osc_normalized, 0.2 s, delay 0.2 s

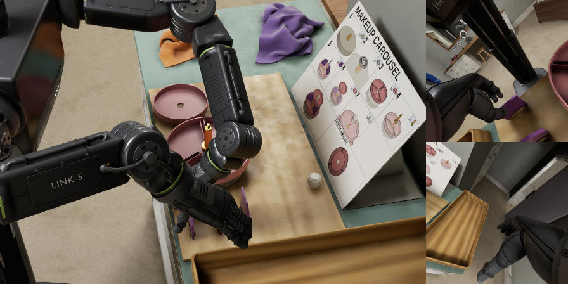R 463 -320 377, 0 0 -100, 100 0 0, 81, tips 13 -10 103, 18 89 104, 3 90 105, -11 90 102, -24 88 86. L 393 -32 98, 0 0 -100, 97 26 0, 19, tips 13 -23 105, 20 -55 106, 5 -55 105, -9 -33 56, -18 -33 50. Base. Camera 517 -969 1205, -6 71 -70, 100 8 0

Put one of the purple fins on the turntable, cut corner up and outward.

[0.000, 0.000, 0.000, 0.000, 0.000, 0.000, -1.00, 0.000, 0.000, 0.000, 0.000, 0.000, 0.000, 0.000, 0.000, 0.000, 0.000, 0.000, 0.000, 0.000, 0.000, 0.000, -0.001, -0.002, -0.051, 0.000, 0.000, 0.000, 0.55, 0.000, -0.010, 0.000, 0.002, 0.011, 0.002, 0.000, 0.008, 0.003, 0.000, 0.000, 0.000, 0.000, 0.000, 0.000, 0.000, 0.000, 0.000]
